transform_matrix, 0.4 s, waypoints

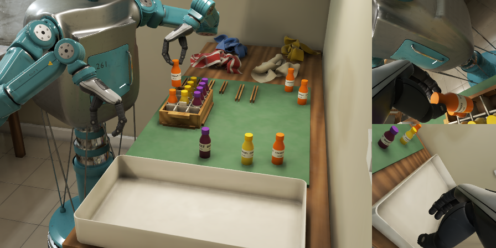R 463 -327 1001, 9 -24 -97, 94 35 0, 42, tips 15 18 124, 21 75 126, 4 75 126. L 296 187 1014, 18 -18 -97, 73 68 1, 17, tips 15 -31 124, 22 -64 125, 5 -62 126. Base. Camera 1270 -1045 1560, -53 71 -46, 80 60 0
right matrix: -0.334 0.938 0.089 0.463 0.906 0.346 -0.243 -0.327 -0.259 0.000 -0.966 1.001; gripper: 0.042; thumb: 0.015 0.018 0.124; index: 0.021 0.075 0.126; middle: 0.004 0.075 0.126
left matrix: -0.656 0.732 0.184 0.296 0.710 0.681 -0.180 0.187 -0.257 0.012 -0.966 1.014; gripper: 0.017; thumb: 0.015 -0.031 0.124; index: 0.022 -0.064 0.125; middle: 0.005 -0.062 0.126
base: 0.000 0.000 0.000

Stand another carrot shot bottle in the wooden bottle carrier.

right middle: 0.004 0.076 0.126
left matrix: -0.654 0.735 0.180 0.294 0.712 0.678 -0.184 0.185 -0.257 0.008 -0.966 0.975; gripper: 0.003; thumb: 0.016 -0.043 0.120; index: 0.020 -0.056 0.123; middle: 0.005 -0.057 0.124
